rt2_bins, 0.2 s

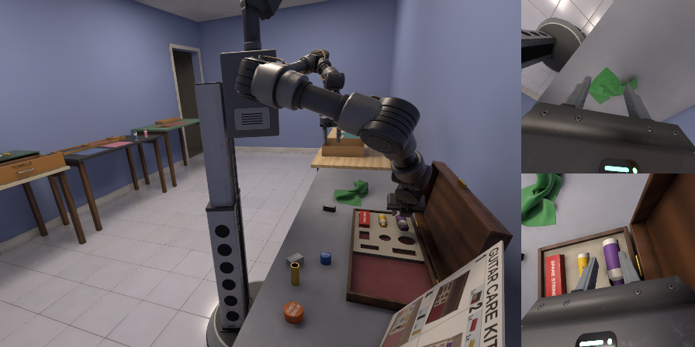R 569 -157 63, 21 64 -74, 95 -31 0, 38. L 400 280 252, 0 0 -100, 97 26 0, 59. Base. Camera 125 -1067 546, -7 95 -32, 100 5 -6

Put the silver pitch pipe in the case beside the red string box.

0 97 114 138 99 138 115 168 128 128 128 128 128 128 117 128 128 128
